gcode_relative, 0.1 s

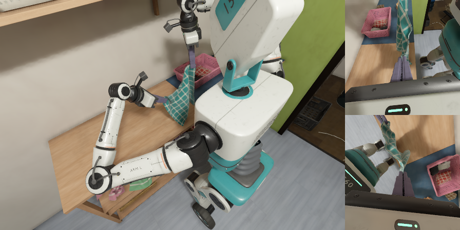R 346 -66 368, -2 -10 -99, 80 -59 5, 2. L 367 117 248, 5 -72 -69, -100 -6 -1, 2. Base. Camera -118 419 773, 54 -38 -75, -66 -75 -9

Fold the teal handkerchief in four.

T1 G91 G1 X0.0 Y7.6 Z-5.1 A0.4 B-0.2 C3.3 S0.0
T2 G91 G1 X-0.1 Y13.6 Z6.2 A3.6 B0.1 C-1.2 S0.1
